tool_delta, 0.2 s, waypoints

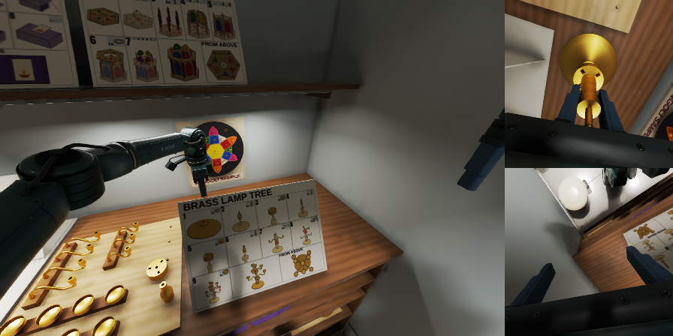R 406 149 222, 0 100 -1, -100 0 2, 110. L -186 382 512, 1 100 1, -35 -1 94, 27. Base. Head 1 29. Camera 565, 0 49 87, 100 0 0

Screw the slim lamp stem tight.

R500500500 L500501500500500560473 B500500500
